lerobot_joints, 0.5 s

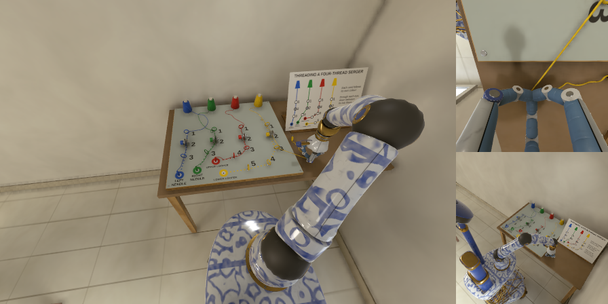R joints 52 37 19 97 -15 49 2, 445 -300 781, 0 0 -100, 87 -49 0, 0, tips 0 -5 134, 6 4 135, -7 4 133. Torso joints 408. Base. Head -6 51. Camera 15 142 1427, 62 -7 -78, -11 -99 0
{"j1.pos": 52.0, "j2.pos": 36.6, "j3.pos": 18.9, "j4.pos": 96.9, "j5.pos": -14.5, "j6.pos": 48.9, "j7.pos": 2.1, "grip.pos": 0, "thumb_x.pos": 0.0, "thumb_y.pos": -5.4, "thumb_z.pos": 133.7, "index_x.pos": 5.7, "index_y.pos": 3.6, "index_z.pos": 134.5, "middle_x.pos": -7.4, "middle_y.pos": 4.1, "middle_z.pos": 132.9, "t1.pos": 408.4, "forward.pos": 0.0, "left.pos": 0.0, "turn_left.pos": 0.0, "pan.pos": -6.5, "tilt.pos": 51.4}

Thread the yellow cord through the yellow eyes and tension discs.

{"j1.pos": 52.0, "j2.pos": 36.6, "j3.pos": 18.9, "j4.pos": 96.9, "j5.pos": -14.5, "j6.pos": 48.9, "j7.pos": 2.1, "grip.pos": 0, "thumb_x.pos": 0.0, "thumb_y.pos": -0.3, "thumb_z.pos": 130.3, "index_x.pos": -2.0, "index_y.pos": -0.9, "index_z.pos": 129.0, "middle_x.pos": -2.7, "middle_y.pos": 1.1, "middle_z.pos": 129.3, "t1.pos": 408.4, "forward.pos": 0.0, "left.pos": -0.1, "turn_left.pos": 0.0, "pan.pos": -6.4, "tilt.pos": 51.4}
